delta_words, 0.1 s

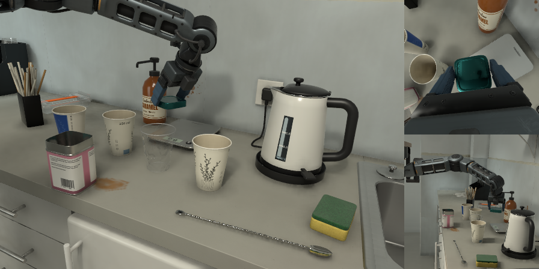R -86 211 841, -40 82 41, 73 1 68, 81. Camera 356, 2 36 93, 100 -5 0

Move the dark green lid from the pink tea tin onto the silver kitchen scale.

R right 28 down 22 away 43 cw 6 close 10
